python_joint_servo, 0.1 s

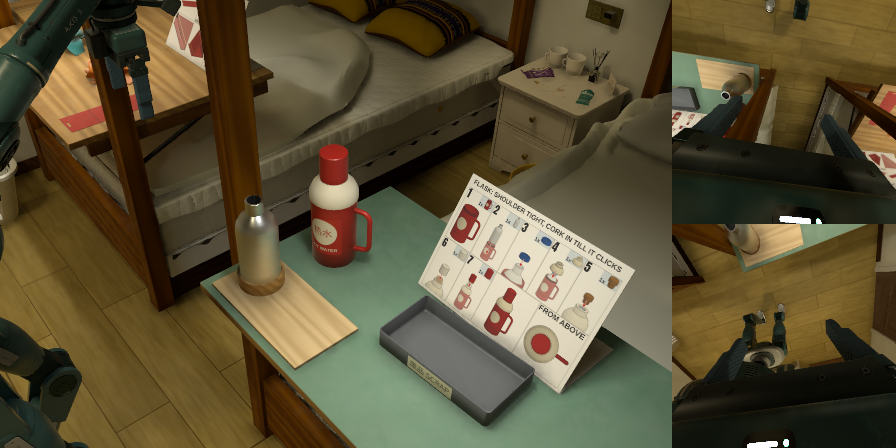R joints -18 147 50 73 141 -115 30, 382 -265 648, 0 0 -100, 0 -100 0, 110. L joints 150 5 -135 52 -25 106 -148, 465 98 617, 0 0 -100, 0 100 0, 110. Torso joints 490. Base. Camera 108 -1233 1156, 44 64 -63, 82 -57 0
right.servo_j([-0.321, 2.560, 0.879, 1.272, 2.453, -2.009, 0.525])
right.gripper.move(0.110)
left.servo_j([2.609, 0.081, -2.363, 0.915, -0.436, 1.849, -2.588])
left.gripper.move(0.110)
torso.move(0.490)
base.move(0.000, 0.000, 0.000)

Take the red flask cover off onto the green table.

right.servo_j([-0.321, 2.560, 0.879, 1.270, 2.453, -2.010, 0.524])
left.servo_j([2.608, 0.079, -2.363, 0.913, -0.436, 1.851, -2.588])
base.move(0.012, -0.027, 0.004)
